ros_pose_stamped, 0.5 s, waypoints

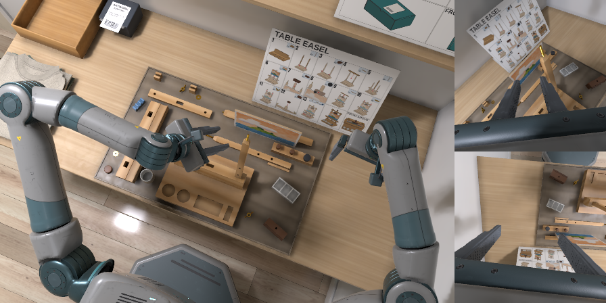R 633 -326 366, 0 0 -100, 0 100 0, 128. L 557 44 325, 57 -35 -74, -60 -79 -9, 44. Camera 235 -135 1455, 25 12 -96, 43 -90 0
right_pose: {position: {x: 0.6333, y: -0.3257, z: 0.3664}, orientation: {x: 0.000, y: -1.000, z: 0.000, w: 0.001}}
right_gripper: {position: 0.1280}
left_pose: {position: {x: 0.5567, y: 0.0437, z: 0.3250}, orientation: {x: 0.880, y: -0.312, z: 0.350, w: 0.076}}
left_gripper: {position: 0.0442}

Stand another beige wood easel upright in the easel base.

right_pose: {position: {x: 0.6333, y: -0.3253, z: 0.3664}, orientation: {x: 0.000, y: -1.000, z: 0.001, w: 0.001}}
left_pose: {position: {x: 0.6377, y: 0.0924, z: 0.1722}, orientation: {x: 0.802, y: -0.464, z: 0.298, w: 0.230}}
